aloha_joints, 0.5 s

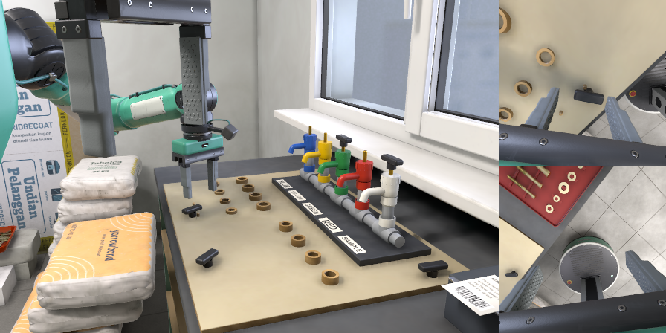R joints 107 23 -89 95 -73 96 -107, 557 -39 344, 0 0 -100, 0 -100 0, 110. L joints -44 51 42 136 65 -103 -4, 269 487 80, 0 -1 -100, -35 -94 1, 62. Torso joints 636. Base. Camera 760 -305 403, -40 87 -28, 91 41 -2
[-0.772, 0.897, 0.737, 2.375, 1.140, -1.797, -0.073, 0.56, 1.870, 0.396, -1.551, 1.655, -1.283, 1.681, -1.864, 1.00, 0.636, 0.000, 0.000, 0.000]

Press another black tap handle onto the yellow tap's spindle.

[-0.853, 0.865, 0.729, 2.406, 1.097, -1.735, -0.114, 0.56, 1.871, 0.395, -1.551, 1.654, -1.282, 1.682, -1.864, 1.00, 0.635, 0.000, 0.000, 0.000]
